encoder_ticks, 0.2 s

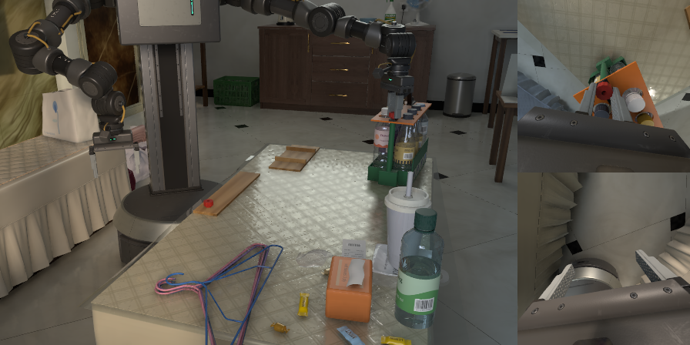R joints 59 31 -88 88 -74 -25 143, 475 -231 101, 0 0 -100, 0 -100 0, 110. L joints 64 38 9 15 -51 -81 -75, 600 624 241, 0 0 -100, -100 -4 0, 27. Torso joints 595. Base. Camera 1910 -208 584, -90 27 -34, 29 96 -1
2725,2401,1052,3046,1201,1762,3671,110,2774,2475,2149,2217,1470,1130,1191,27,595,0,0,2048

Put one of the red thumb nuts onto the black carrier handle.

2725,2401,1052,3046,1202,1762,3671,110,2775,2474,2151,2216,1480,1128,882,21,595,0,0,2048
